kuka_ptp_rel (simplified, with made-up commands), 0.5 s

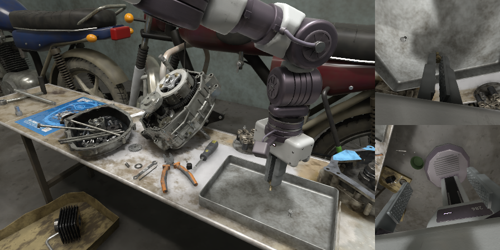R joints 138 4 -84 115 -73 46 -149, 306 43 493, 0 0 -100, 0 -100 0, 104. L joints 71 31 -94 41 -68 -1 113, 586 357 38, 0 0 -100, -22 98 0, 9. Torso joints 530. Camera 287 14 406, 25 85 -47, 96 -29 0

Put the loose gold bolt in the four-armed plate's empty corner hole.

R: PTP_REL {A1 0.04, A2 0.08, A3 -0.03, A4 -0.08, A5 -0.05, A6 0.08, A7 -0.16}
L: PTP_REL {A1 2.01, A2 22.24, A3 6.64, A4 33.63, A5 -0.92, A6 -8.86, A7 21.19}
L: GRIP(0.0)
